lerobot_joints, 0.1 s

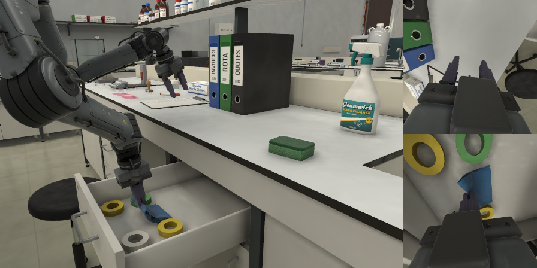R joints 19 19 -72 78 -30 -56 -6, 316 -42 64, 15 4 -99, 95 26 16, 3. L joints 7 2 0 110 -33 -97 -42, 515 231 363, 37 10 -92, -89 -24 -39, 49. Torso joints 556. Base. Camera 265 -859 505, 29 92 -28, 95 -30 -2
{"right_j1.pos": 18.7, "right_j2.pos": 19.5, "right_j3.pos": -72.3, "right_j4.pos": 78.1, "right_j5.pos": -29.8, "right_j6.pos": -56.3, "right_j7.pos": -6.1, "right_grip.pos": 3, "left_j1.pos": 7.4, "left_j2.pos": 2.0, "left_j3.pos": -0.3, "left_j4.pos": 110.3, "left_j5.pos": -33.2, "left_j6.pos": -96.9, "left_j7.pos": -42.4, "left_grip.pos": 52, "t1.pos": 555.8, "forward.pos": 0.0, "left.pos": 0.0, "turn_left.pos": 0.0}

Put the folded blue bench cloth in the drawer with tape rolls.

{"right_j1.pos": 17.6, "right_j2.pos": 20.3, "right_j3.pos": -76.1, "right_j4.pos": 76.8, "right_j5.pos": -24.9, "right_j6.pos": -53.8, "right_j7.pos": -7.1, "right_grip.pos": 0, "left_j1.pos": 7.4, "left_j2.pos": 2.0, "left_j3.pos": -0.3, "left_j4.pos": 110.4, "left_j5.pos": -33.2, "left_j6.pos": -96.9, "left_j7.pos": -42.4, "left_grip.pos": 52, "t1.pos": 555.8, "forward.pos": -0.1, "left.pos": 0.1, "turn_left.pos": 0.0}
